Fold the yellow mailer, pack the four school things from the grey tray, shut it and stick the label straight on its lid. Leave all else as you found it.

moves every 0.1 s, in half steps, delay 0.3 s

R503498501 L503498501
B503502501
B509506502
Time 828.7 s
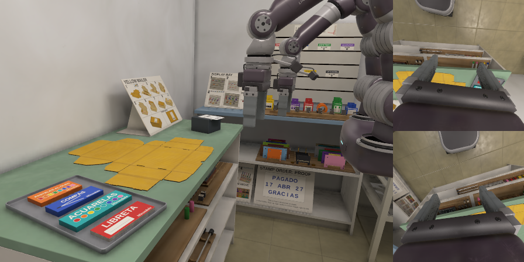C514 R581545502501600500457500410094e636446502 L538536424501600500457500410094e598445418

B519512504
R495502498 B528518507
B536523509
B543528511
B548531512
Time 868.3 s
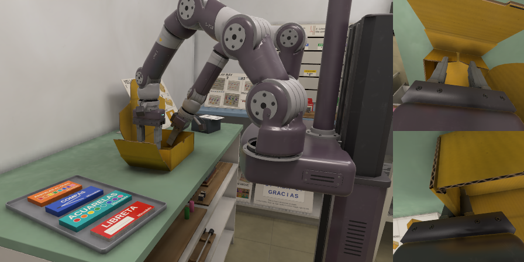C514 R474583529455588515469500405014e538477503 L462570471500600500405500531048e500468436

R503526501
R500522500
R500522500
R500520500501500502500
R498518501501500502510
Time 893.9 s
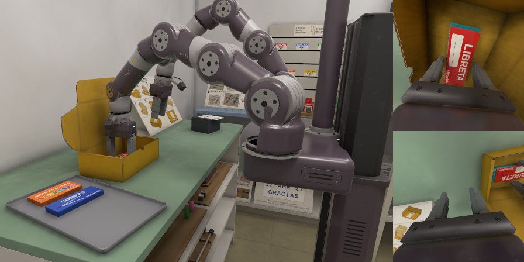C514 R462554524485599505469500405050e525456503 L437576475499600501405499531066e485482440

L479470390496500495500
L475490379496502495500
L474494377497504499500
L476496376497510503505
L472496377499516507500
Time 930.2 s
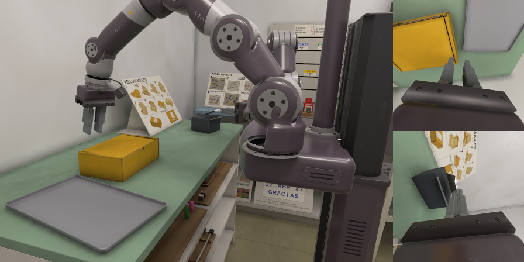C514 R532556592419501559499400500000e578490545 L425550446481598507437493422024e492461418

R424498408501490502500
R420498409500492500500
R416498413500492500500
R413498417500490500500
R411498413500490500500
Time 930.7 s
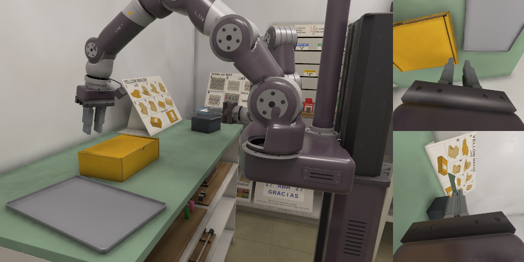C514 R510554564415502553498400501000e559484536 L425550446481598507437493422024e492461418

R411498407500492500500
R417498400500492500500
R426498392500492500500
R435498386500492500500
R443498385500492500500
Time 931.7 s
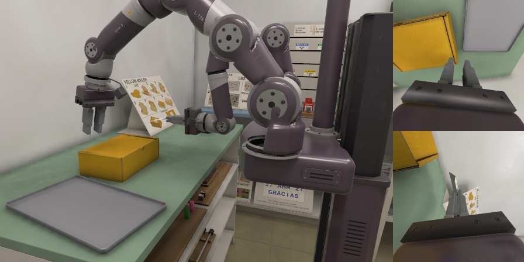C514 R471554512409503541497400500000e521484491 L425550446481598507437493422024e492461418

R438500404499492498500
R448514420498492494500
R461526440497494493500
R474524463498496494500
R485514480499496496500
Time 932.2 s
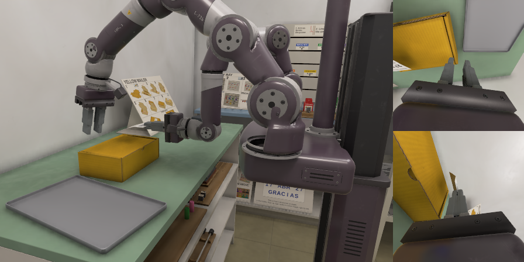C514 R454556483407505535496400501000e520485466 L425550446481598507437494422024e492461418

R494506491
hold
hold
hold
hold
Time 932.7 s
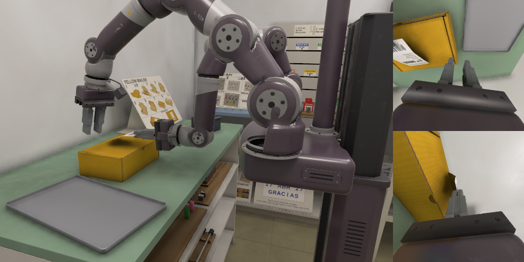C514 R450560477406508533493400502000e519488463 L425550446481598507437494422024e492461418

hold
R504498505
hold
hold
hold
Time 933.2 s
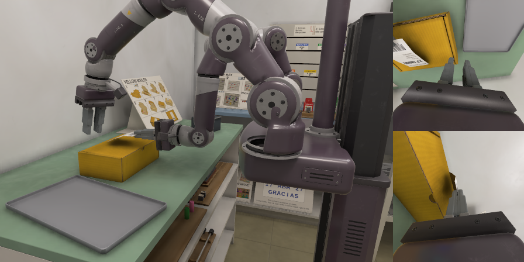C514 R450560477406508533492400502000e519488464 L425550446481598507437494422024e492461418

R500510500499500498500 L507504545502488499500
R498522501 L514512589504476499500
R500526504499500496500 L517514605504474499500
R501524502499500496500 L515514608506474500500
R502514499 L517516607508474499500
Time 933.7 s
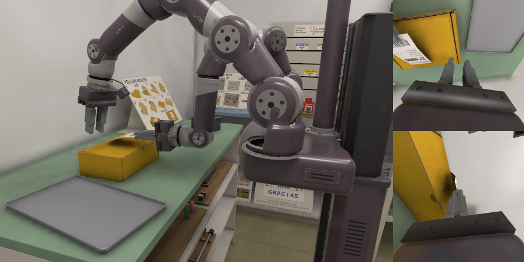C514 R450562477406509533492400502000e518490463 L426551455481598507444495417024e491463423

L516522599506476500500
L514546576504482499500
L509568550504488499500
L505558524504494500500
L502534506
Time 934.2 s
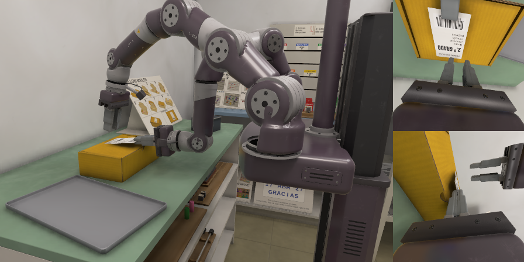C514 R449566478406511533490401503000e517492463 L429559481481598506464499407024e490475439

L502520499
R502496499500500500522 L502516499
R504492499499500498500 L502518499
R506486498499500496525
R506494498
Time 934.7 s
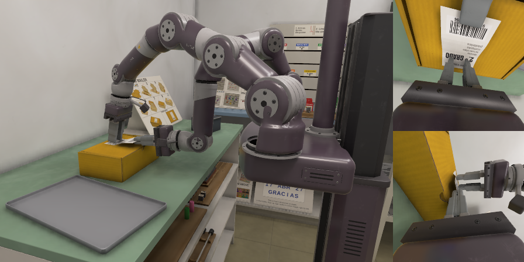C514 R449566478406511533490401503000e517492463 L430567485480598507467500406024e488480441

R504500499499500496500
R509496496497500493500
R517492495496500489500
R529490491496500489500
R537490496496500489503 L503514497
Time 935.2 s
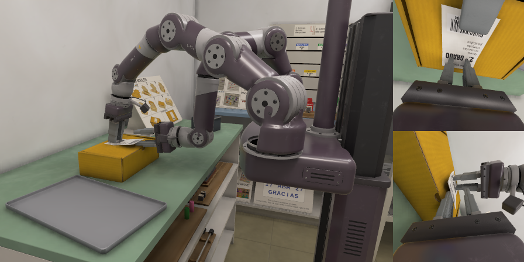C514 R450563477407514533487401504030e518489464 L430567485480598507467500406025e488480442

R543486537496500491500 L506496498
R545480581499500492500 L515478494
R549474601498500494500 L538476487
R552472602499500496505 L559490481
R552474602499502496500 L543508485
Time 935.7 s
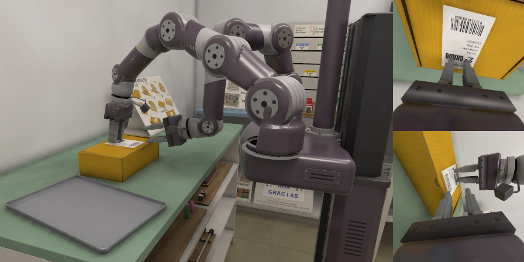C514 R460560484408525532476403508033e525477469 L431566484481598507467500406024e489478441

R550474603500502494500 L517522493
R546476602500502494500 L501524497
R544478594499502496500 L499518498
R529486557 L501516497
R510494520502502499503 L501514497
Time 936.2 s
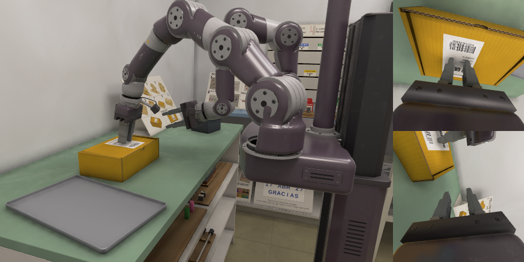C514 R474553512410530531471405510038e534467493 L439568482480598507467500406024e493473440

L505494496
R497500497500500500500 L512476493
L536472488
R504496499 L558488479
L543510485
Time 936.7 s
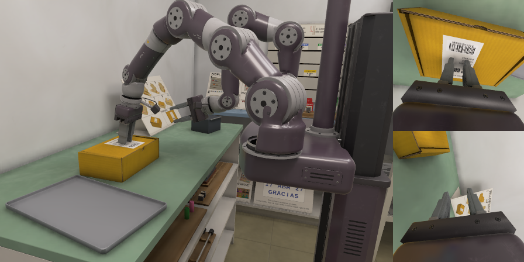C514 R477551520410531531470405510041e538465499 L440566481481598507467500406024e494471439

L517524493
L501528497
L499518498
L501514497
hold
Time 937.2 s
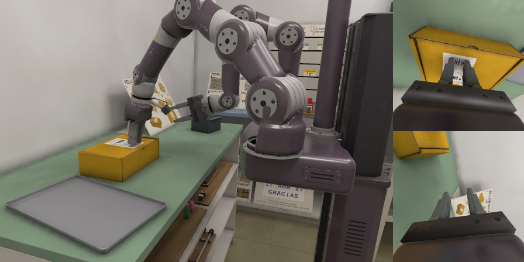C514 R477551520410531531470405510041e538465499 L448568478480598507467500406024e498468438

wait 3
R499498498
R497500497
R497500497
hold
hold
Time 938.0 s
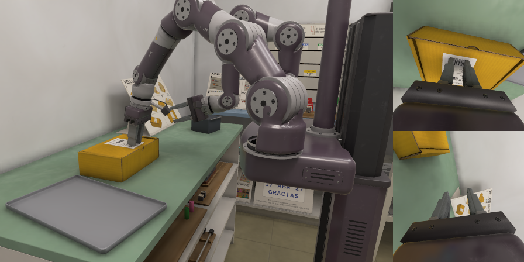C514 R477551520410531531470405510041e537465499 L448568478480598507467500406024e498468438

L496468484499502498503
L490426465499508498510
L479420433497516499500
L475446400495524498508
L469460385494526496500
L466466384492526497506
